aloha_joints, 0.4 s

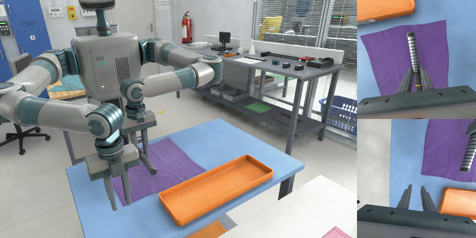R joints 88 26 -90 70 -92 88 -136, 738 -184 61, 0 0 -100, -1 100 0, 30. L joints 86 11 -90 100 -94 90 -91, 540 -46 57, 0 0 -100, 1 -100 0, 24. Torso joints 638. Base. Camera 1284 -268 562, -80 42 -43, 48 88 -5
[1.503, 0.195, -1.578, 1.743, -1.641, 1.563, -1.584, 0.19, 1.530, 0.448, -1.575, 1.227, -1.603, 1.536, -2.373, 0.23, 0.638, 0.000, 0.000, 0.000]

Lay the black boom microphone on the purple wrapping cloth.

[1.455, 0.057, -1.611, 1.599, -1.697, 1.521, -1.587, 0.00, 1.530, 0.447, -1.575, 1.227, -1.603, 1.536, -2.372, 0.23, 0.638, 0.000, 0.000, 0.000]
